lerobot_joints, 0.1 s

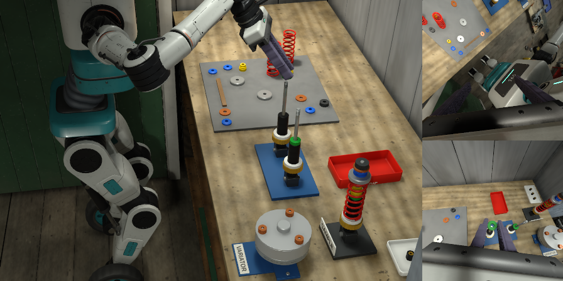R joints 131 72 -108 113 -100 86 -122, 507 -401 291, 54 -19 -82, -33 -95 0, 27. L joints 144 35 -96 88 -20 104 -145, 276 92 466, -28 -31 -91, -51 -76 42, 128. Torso joints 345. Base. Camera 76 -1685 1124, 14 77 -62, 98 -18 -1
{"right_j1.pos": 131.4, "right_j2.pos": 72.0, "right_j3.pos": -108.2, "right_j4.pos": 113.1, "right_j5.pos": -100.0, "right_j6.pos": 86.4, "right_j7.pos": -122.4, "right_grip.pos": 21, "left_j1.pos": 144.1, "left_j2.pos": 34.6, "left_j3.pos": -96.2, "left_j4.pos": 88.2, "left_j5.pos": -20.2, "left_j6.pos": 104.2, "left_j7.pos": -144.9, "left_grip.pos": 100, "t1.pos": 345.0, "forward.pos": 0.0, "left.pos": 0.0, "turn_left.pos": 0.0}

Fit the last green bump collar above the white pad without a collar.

{"right_j1.pos": 130.7, "right_j2.pos": 72.2, "right_j3.pos": -108.4, "right_j4.pos": 113.6, "right_j5.pos": -100.6, "right_j6.pos": 85.9, "right_j7.pos": -121.7, "right_grip.pos": 0, "left_j1.pos": 144.1, "left_j2.pos": 34.6, "left_j3.pos": -96.2, "left_j4.pos": 88.2, "left_j5.pos": -20.2, "left_j6.pos": 104.2, "left_j7.pos": -144.9, "left_grip.pos": 100, "t1.pos": 345.1, "forward.pos": 0.0, "left.pos": 0.0, "turn_left.pos": 0.0}
